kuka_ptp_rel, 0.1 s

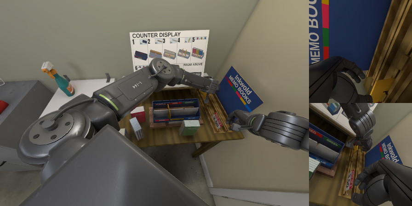R joints 108 45 -119 129 52 -57 79, 462 -99 178, 0 0 -100, 94 34 0, 13, tips 12 27 104, 20 51 105, 5 52 105, -8 33 55, -18 33 50. L joints 83 7 -116 52 45 -32 23, 724 43 76, 47 40 -79, -65 76 0, 32, tips 12 -17 105, 20 -62 106, 5 -62 105, -8 -34 55, -18 -32 50. Torso joints 767. Base. Head 36 53. Camera 115 42 598, 49 35 -80, 59 -81 0

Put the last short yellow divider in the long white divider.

R: GRIP(12.8)
